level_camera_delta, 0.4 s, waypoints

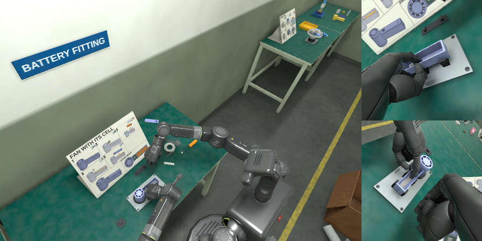R -64 1071 619, 0 100 1, -50 1 -86, 0, tips 21 44 81, 18 46 124, 6 44 74, -10 40 66, -23 39 60. L -49 1139 463, 1 100 -1, 86 -1 -51, 0, tips 33 -78 95, 29 -110 121, 5 -40 64, -10 -38 59, -22 -37 54. Base. Camera 1177, 6 74 67, 100 -8 0

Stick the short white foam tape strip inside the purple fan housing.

R495512458488509508500t500501500i499502501m500500500r500500500l500500501 L500500500500500500500t500500500i500501502m500500500r500500500l501500501 B500500500
